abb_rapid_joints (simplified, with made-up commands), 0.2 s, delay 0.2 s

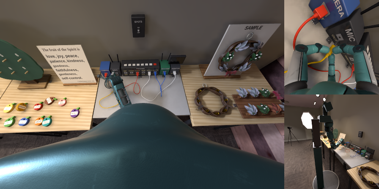R joints -27 13 102 20 -78 73, 554 228 54, 76 1 -65, 34 -86 38, 11, tips 0 -15 136, 10 6 136, -13 7 135. Torso joints 644. Base. Head 1 64. Camera 91 2 717, 44 1 -90, 2 -100 0
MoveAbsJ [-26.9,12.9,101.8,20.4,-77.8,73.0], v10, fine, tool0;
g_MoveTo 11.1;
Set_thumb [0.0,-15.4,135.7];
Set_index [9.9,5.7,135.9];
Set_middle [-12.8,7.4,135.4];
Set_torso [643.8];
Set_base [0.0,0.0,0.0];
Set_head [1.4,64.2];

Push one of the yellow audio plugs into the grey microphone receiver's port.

MoveAbsJ [-26.6,13.3,100.4,20.9,-76.0,70.6], v40, fine, tool0;
g_MoveTo 0.0;
Set_thumb [0.0,-9.3,131.6];
Set_index [9.9,5.4,136.4];
Set_middle [-4.8,-1.6,127.4];
Set_base [0.1,0.0,0.0];
